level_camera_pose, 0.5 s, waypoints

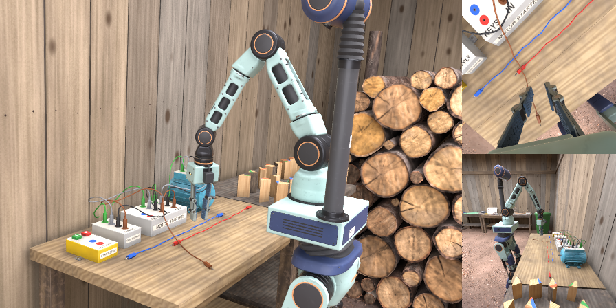R -77 520 1562, -3 100 7, 84 -1 54, 31. Base. Camera 646, 1 19 98, 100 -6 0
R481630641497600507584499554031 B500500500

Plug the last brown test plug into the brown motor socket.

R488633613527586457584501554031
